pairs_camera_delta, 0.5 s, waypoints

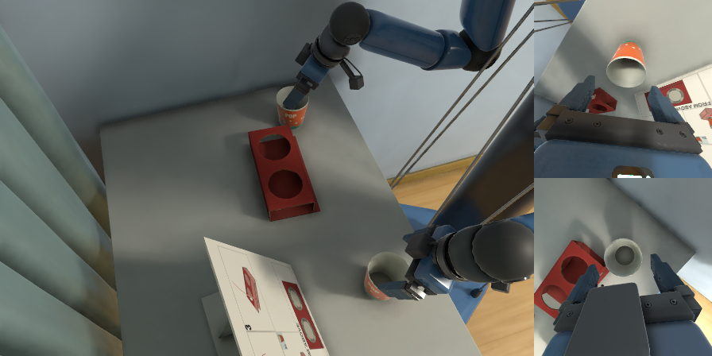R 76 -210 955, -35 35 87, 44 -76 48, 94. L 234 152 714, -29 28 92, -54 74 -39, 94. Base. Camera 818, -1 -54 -84

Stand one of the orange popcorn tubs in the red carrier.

R: position x=+0 y=+0 z=+0 rotation rx=-0.1 ry=+0.0 rz=-0.1 | L: position x=+6 y=+9 z=+4 rotation rx=-3.7 ry=+1.4 rz=+4.7
